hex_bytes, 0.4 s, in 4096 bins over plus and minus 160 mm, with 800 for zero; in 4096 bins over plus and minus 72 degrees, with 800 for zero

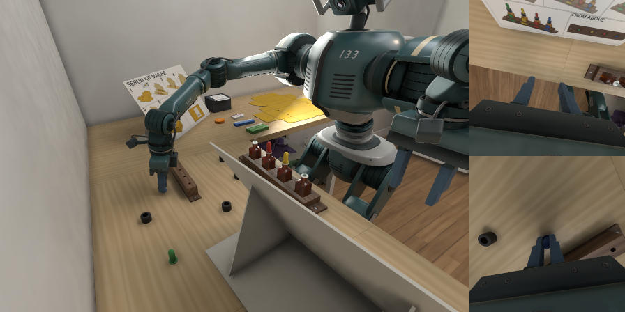R -238 429 589, -15 99 -1, -11 -1 99, 12. L 294 260 326, -1 100 -1, -49 0 87, 47. Base. Camera 454, -2 49 87, 100 4 0

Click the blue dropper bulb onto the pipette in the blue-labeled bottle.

6A28AF51D800801833FFF80080080080080080091A800800800
